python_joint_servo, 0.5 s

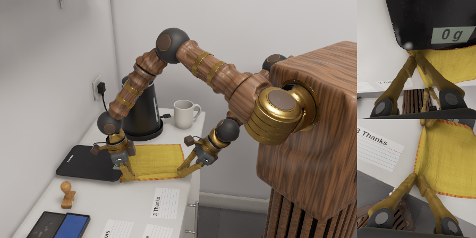R joints 79 -17 64 88 34 48 -105, 339 267 752, 35 57 -74, 86 -51 0, 1. L joints 111 7 -32 89 52 -48 -6, 425 417 749, -11 -18 -98, 85 -52 0, 1. Torso joints 333. Camera -390 796 1503, 70 -49 -52, -58 -82 0
right.servo_j([1.377, -0.291, 1.122, 1.534, 0.591, 0.832, -1.825])
right.gripper.move(0.001)
left.servo_j([1.933, 0.116, -0.566, 1.555, 0.902, -0.833, -0.101])
left.gripper.move(0.001)
torso.move(0.333)

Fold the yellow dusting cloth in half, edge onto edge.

right.servo_j([1.431, -0.309, 1.231, 1.620, 0.599, 0.993, -1.720])
right.gripper.move(0.003)
left.servo_j([2.075, 0.113, -0.591, 1.604, 0.832, -0.896, -0.178])
left.gripper.move(0.000)
torso.move(0.335)
